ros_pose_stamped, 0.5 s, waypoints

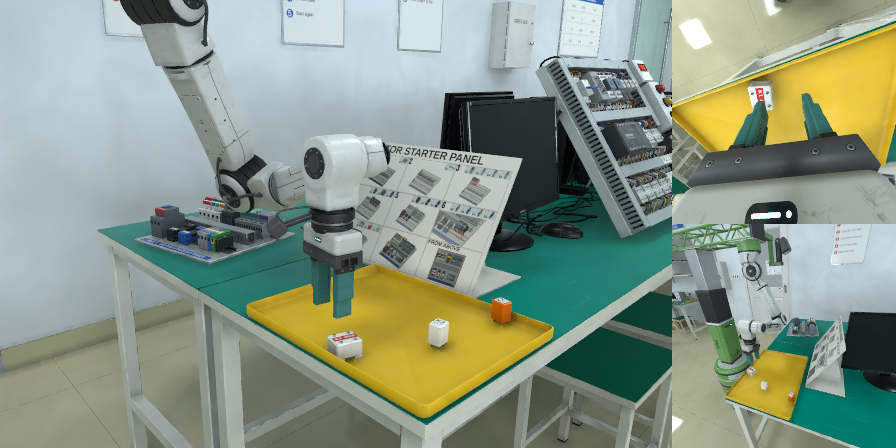R 437 -290 79, 0 1 -100, 13 99 0, 49. Base. Camera -68 -880 418, 63 73 -26, 75 -66 0
pose: {position: {x: 0.4365, y: -0.2901, z: 0.0789}, orientation: {x: -0.066, y: -0.998, z: -0.003, w: 0.002}}
gripper: {position: 0.0488}
base: {forward: 0.0000, left: 0.0000, turn_left: 0.000}

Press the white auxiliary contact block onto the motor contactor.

pose: {position: {x: 0.4310, y: -0.3278, z: 0.0603}, orientation: {x: -0.134, y: -0.991, z: 0.000, w: -0.001}}
